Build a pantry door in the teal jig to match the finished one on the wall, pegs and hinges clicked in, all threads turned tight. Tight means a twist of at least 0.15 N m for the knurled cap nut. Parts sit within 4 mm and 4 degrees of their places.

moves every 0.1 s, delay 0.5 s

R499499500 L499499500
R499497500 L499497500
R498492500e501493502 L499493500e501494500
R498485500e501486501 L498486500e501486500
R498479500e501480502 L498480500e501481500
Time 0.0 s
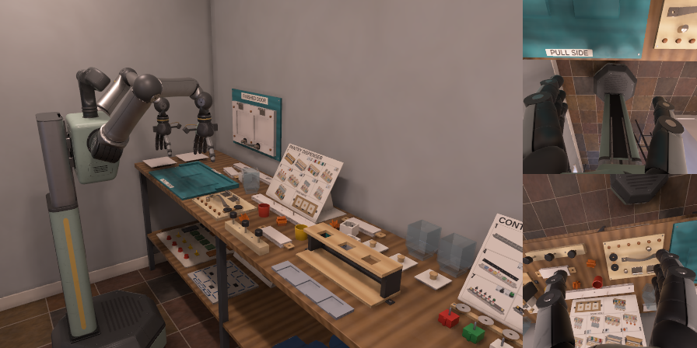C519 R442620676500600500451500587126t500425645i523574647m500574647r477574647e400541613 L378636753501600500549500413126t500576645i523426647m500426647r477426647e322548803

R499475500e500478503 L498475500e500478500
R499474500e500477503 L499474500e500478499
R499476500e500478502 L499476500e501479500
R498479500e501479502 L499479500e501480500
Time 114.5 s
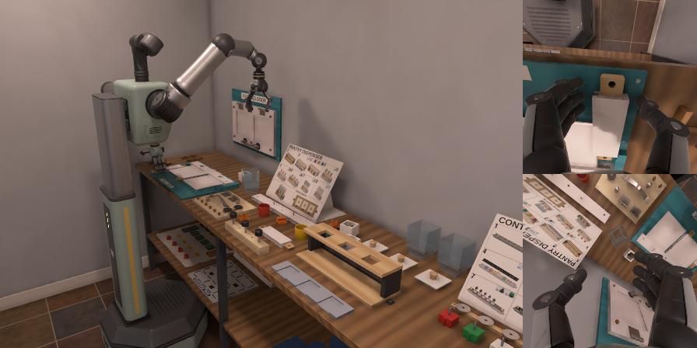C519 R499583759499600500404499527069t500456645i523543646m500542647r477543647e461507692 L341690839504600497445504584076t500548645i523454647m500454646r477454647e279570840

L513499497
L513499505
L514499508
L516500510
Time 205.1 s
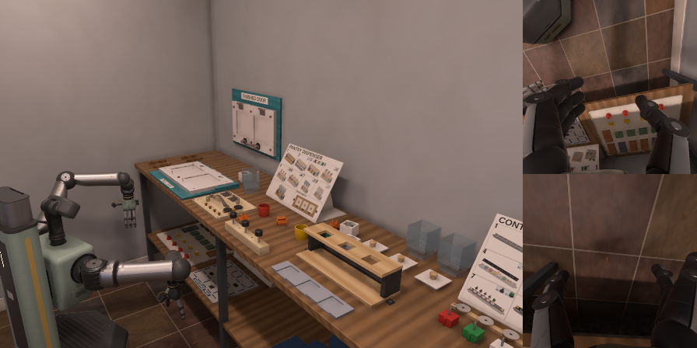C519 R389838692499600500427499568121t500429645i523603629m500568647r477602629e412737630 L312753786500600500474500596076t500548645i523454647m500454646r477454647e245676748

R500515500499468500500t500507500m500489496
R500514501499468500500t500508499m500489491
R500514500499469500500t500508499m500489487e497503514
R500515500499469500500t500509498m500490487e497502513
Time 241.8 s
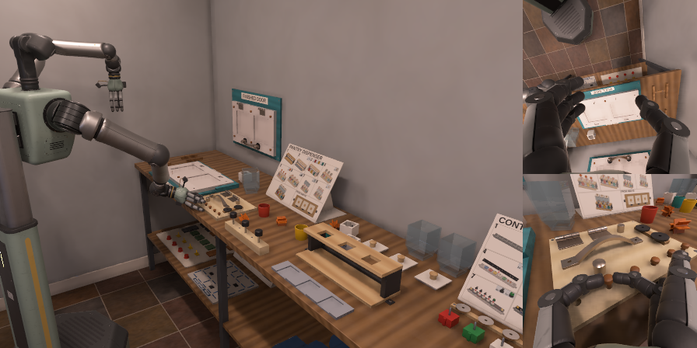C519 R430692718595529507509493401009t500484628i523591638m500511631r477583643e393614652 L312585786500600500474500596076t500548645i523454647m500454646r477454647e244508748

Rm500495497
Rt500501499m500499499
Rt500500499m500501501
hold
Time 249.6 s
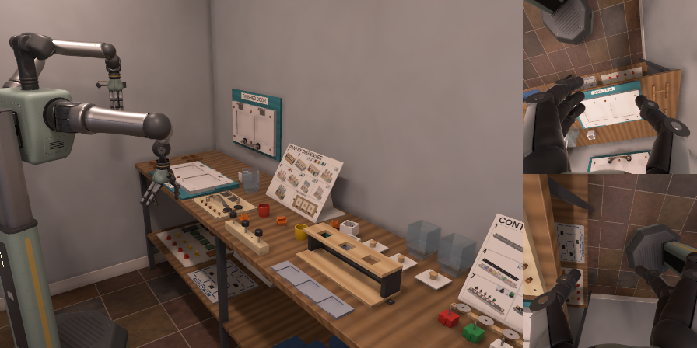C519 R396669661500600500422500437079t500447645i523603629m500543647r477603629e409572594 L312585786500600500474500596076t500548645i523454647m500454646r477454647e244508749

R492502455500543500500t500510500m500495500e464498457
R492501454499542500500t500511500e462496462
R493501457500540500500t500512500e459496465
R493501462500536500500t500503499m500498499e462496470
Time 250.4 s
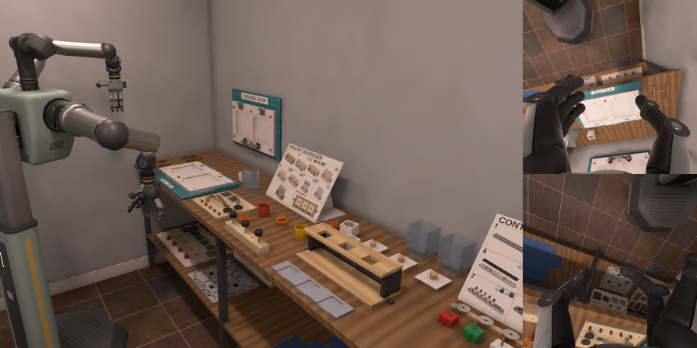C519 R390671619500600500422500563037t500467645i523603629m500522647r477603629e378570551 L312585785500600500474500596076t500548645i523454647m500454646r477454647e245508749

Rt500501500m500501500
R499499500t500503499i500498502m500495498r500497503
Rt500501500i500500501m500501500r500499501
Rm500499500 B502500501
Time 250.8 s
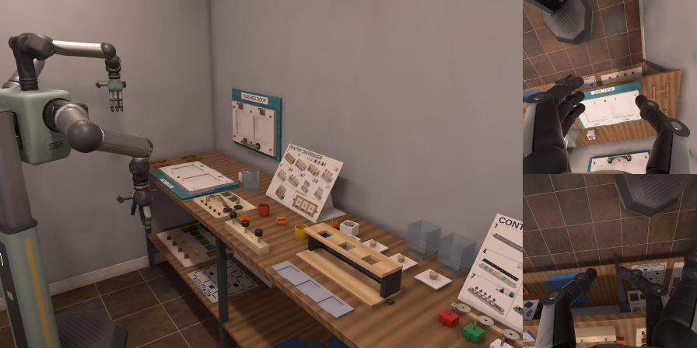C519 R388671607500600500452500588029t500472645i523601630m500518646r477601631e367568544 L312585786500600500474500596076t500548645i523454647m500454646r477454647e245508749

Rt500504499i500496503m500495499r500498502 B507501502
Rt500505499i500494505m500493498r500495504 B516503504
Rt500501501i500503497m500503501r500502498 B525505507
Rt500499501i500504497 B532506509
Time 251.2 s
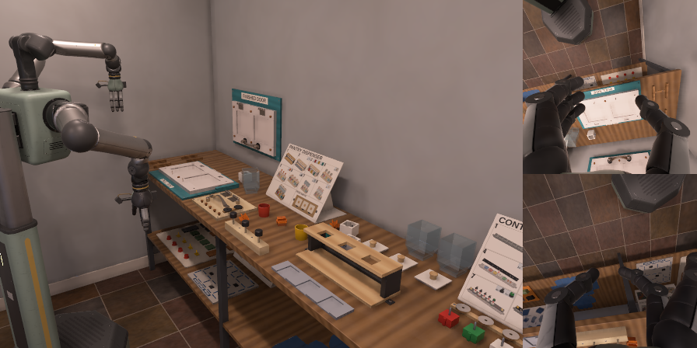C519 R388672605500600500458500591027t500475645i523603629m500520646r477603629e366568543 L312585786500600500474500596076t500548645i523454647m500454646r477454647e245508749

Ri500504497 B539507511
Ri500504496 B546509512
Ri500503497 B551510514
Ri500503497 B554510515
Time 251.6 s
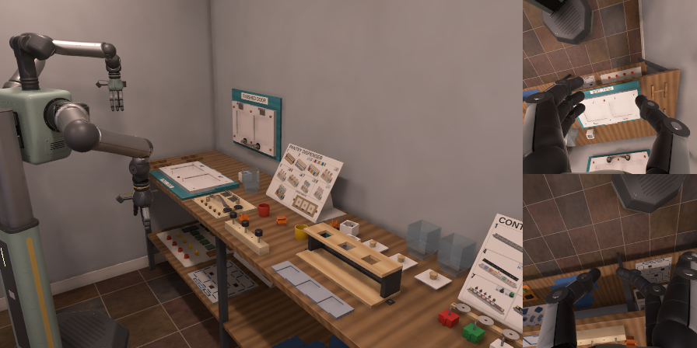C519 R389672608500600500457500590020t500478644i523597634m500515645r477600632e368568547 L312584788500600500473500596076t500548645i523454647m500454646r477454647e246508752

Ri500503498 B557511516
B560512517
Ri500503497 B560512517
B559511517
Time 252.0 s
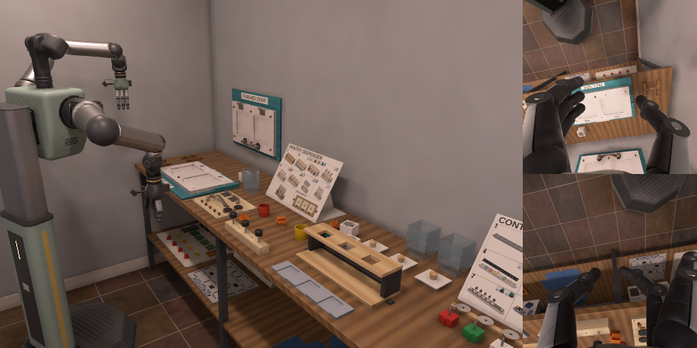C519 R399672631500600500454500589026t500477645i523600632m500521647r477603629e381568572 L315585808500600500469500595076t500548645i523454647m500454646r477454647e250508771

B558511516
B555510515
B551510514
B546509513
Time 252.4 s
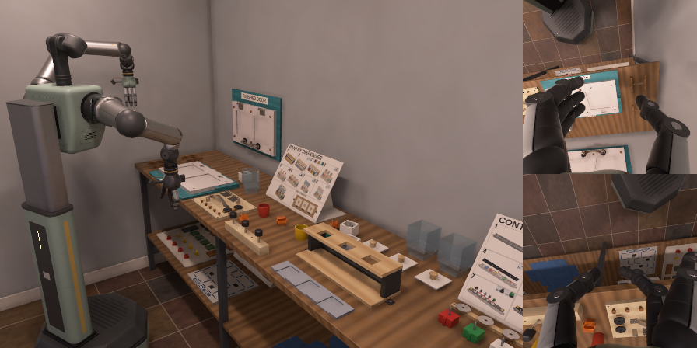C519 R409672662500600500449500586026t500477645i523601631m500521647r477603629e395568602 L317585834500600500465500594076t500548645i523454647m500454646r477454647e254508794

B541508512
B534506510
B527505507
B518503505
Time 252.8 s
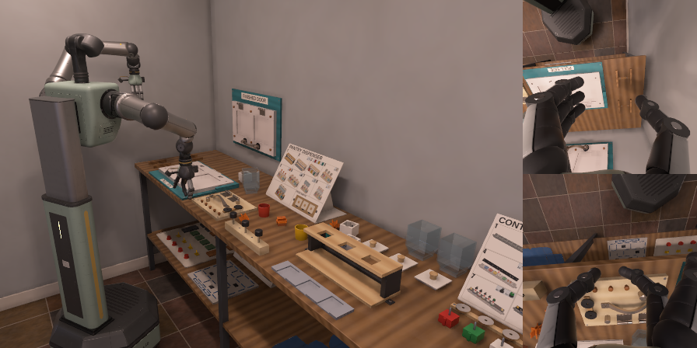C519 R418672692500600500445500584026t500477645i523603629m500521647r477603629e406568630 L318585860500600500460500592076t500548645i523454647m500454646r477454647e256508816

B510502503
hold
hold
hold
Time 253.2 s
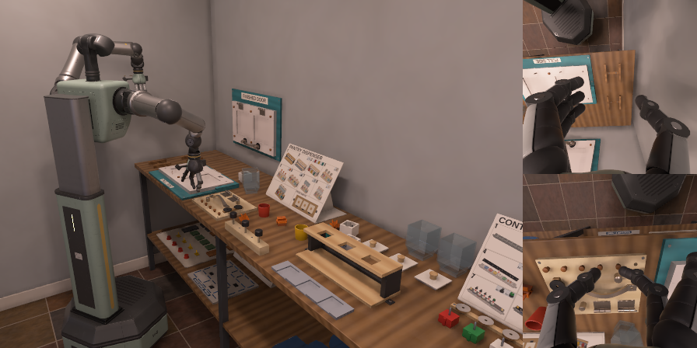C519 R423672711500600499443500582026t500477645i523603629m500521647r477603629e411568645 L317585876500600500457500590076t500548645i523454647m500454646r477454647e257508827

hold
hold
hold
hold
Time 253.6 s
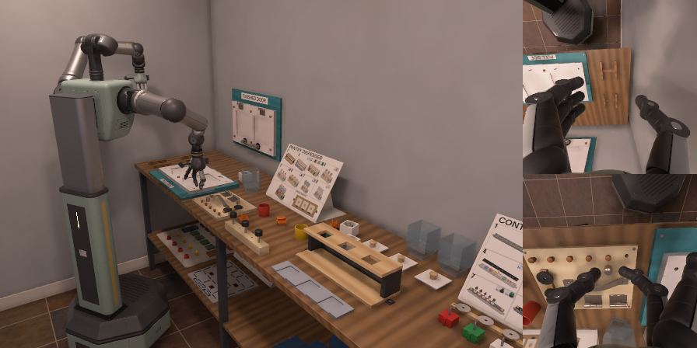C519 R424672717500600500442500581026t500477645i523603629m500521647r477603629e413568652 L317585881500600500457500590076t500548645i523454647m500454646r477454647e257508832

hold
hold
R501510499
R503520500500501500500
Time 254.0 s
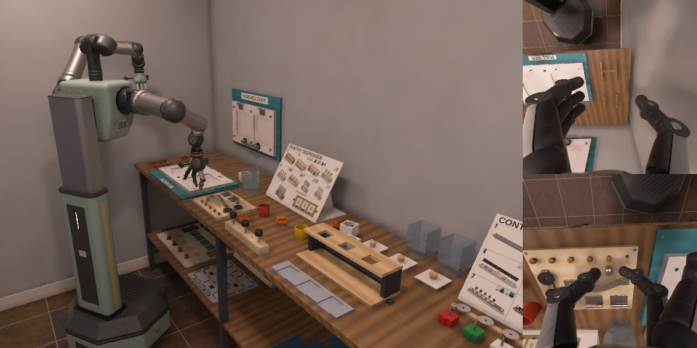C519 R424672717500600500442500581026t500477645i523603629m500521647r477603629e414568652 L317585880500600500457500590076t500548645i523454647m500454646r477454647e257508832

R504523501
R503520501
R501511500
hold
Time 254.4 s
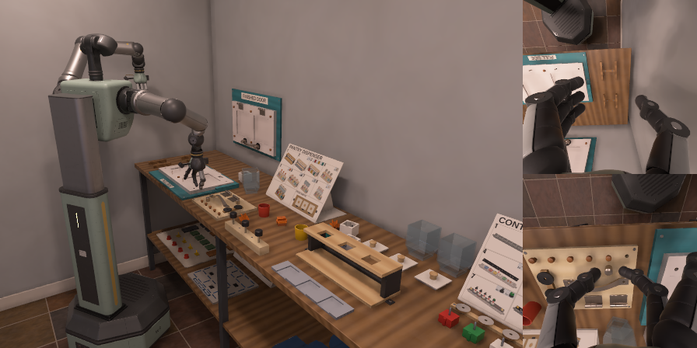C519 R424672717500600500442500581026t500477645i523603629m500521647r477603629e413568652 L317585881500600500457500590076t500548645i523454647m500454646r477454647e257508832

R498499499
R498499499e498504498
Re498504498 Le502501501
hold
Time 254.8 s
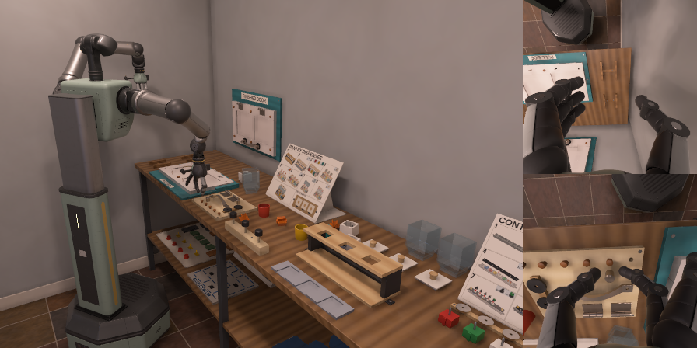C519 R426681717500600499442500582026t500477645i523603629m500521647r477603629e418569655 L317585881500600500457500590076t500548645i523454647m500454646r477454647e257508832

hold
hold
hold
R498499500
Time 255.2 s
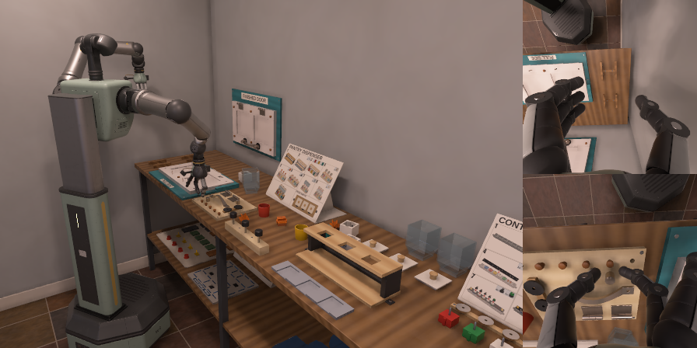C519 R426682717500600500442500582026t500477645i523603629m500521647r477603629e417570655 L317585881500600500457500590076t500548645i523454647m500454646r477454647e257508832

hold
R498499500
hold
hold
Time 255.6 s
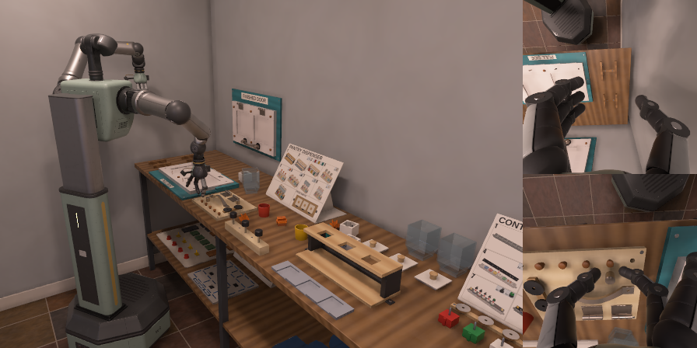C519 R426682717500600500442500582026t500477645i523603629m500521647r477603629e417570655 L317585881500600500457500590076t500548645i523454647m500454646r477454647e257508832

R501507502
R503514503
R503516502
R501514501501500500500
R499513500
R498511500
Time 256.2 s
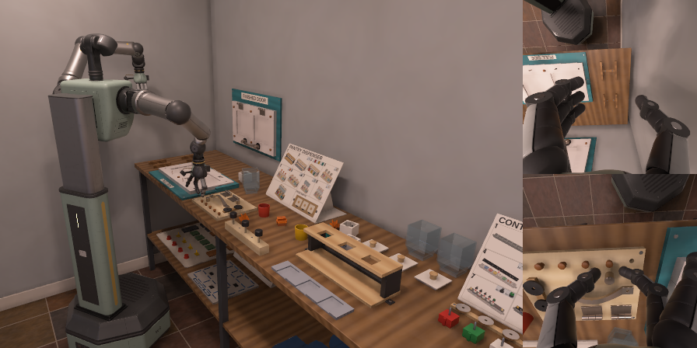C519 R426682717500600500442500582026t500477645i523603629m500521647r477603629e418571656 L317585881500600500457500590076t500548645i523454647m500454646r477454647e257508832

R498506500
hold
R499501500
hold
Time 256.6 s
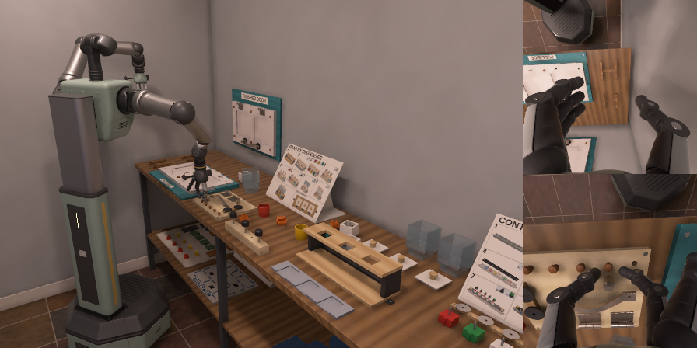C519 R427688718500600500442500582026t500477645i523603629m500521647r477603629e421571659 L317585881500600500457500590076t500548645i523454647m500454646r477454647e257508832

Rt500501500m500498500
R499501499t500504500m500495500
R499500499
R498500499t500504500m500495500
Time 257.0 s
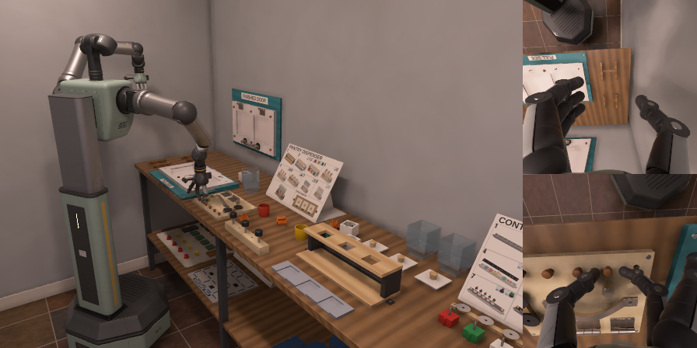C519 R427691719500600500442500582026t500477645i523603629m500521647r477603629e423572661 L317585881500600500457500590076t500548645i523454647m500454646r477454647e257508832

Rt500505500m500495500
R498500500m500495500
Rt500505500m500495500
Rt500505500m500495500
Rt500505500m500495500
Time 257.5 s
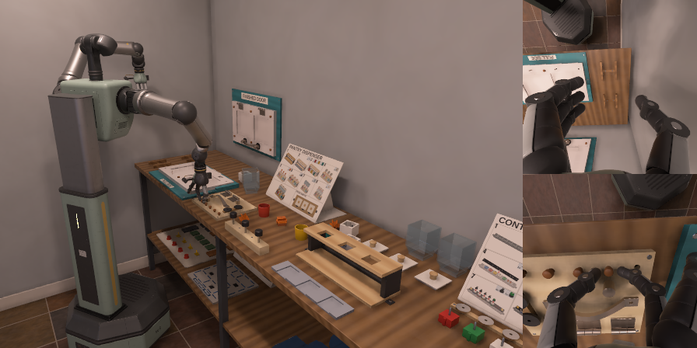C519 R427691718500600500442500582021t500479645i523603629m500517647r477603629e423572660 L317585881500600500457500590076t500548645i523454647m500454646r477454647e257508832

Rt500501500m500497499
Rt500505498i500497502m500492496r500497502
Rt500508496i500494505m500487493r500494505
Rt500510496i500494505m500486493r500494505
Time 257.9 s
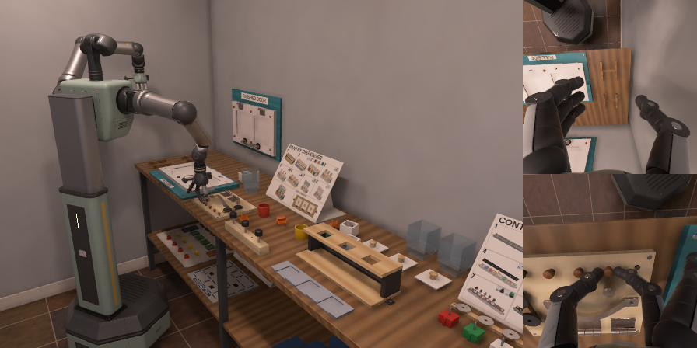C519 R427691718500600500442500582013t500482645i523603629m500512647r477603629e423572660 L317585881500600500457500590076t500548645i523454647m500454646r477454647e257508832

Ri500494505r500494505
Ri500494505m500487495r500494505
Ri500493505r500493505
Ri500493504r500493504
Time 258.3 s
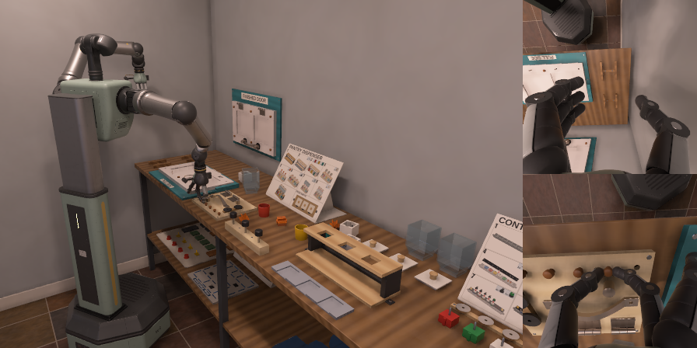C519 R427691718500600500442500582009t500483645i523600631m500510646r477600631e423572660 L317585881500600500457500590076t500548645i523454647m500454646r477454647e257508832

Ri500493504r500493504
R498498500i500493504m500487494r500493504
R499491500i500493504r500493504
R499482500i500493504r500493504
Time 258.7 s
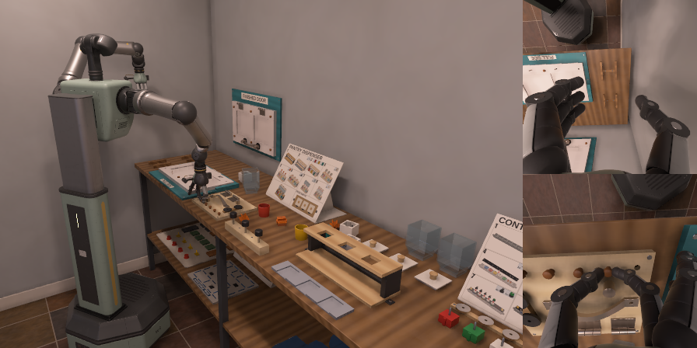C519 R427691718500600500442500582009t500483644i523593637m500510646r477593637e423572660 L317585881500600500457500590076t500548645i523454647m500454646r477454647e257508832

R498474501i500493503r500493503
R498471504
R498478516
R497488530
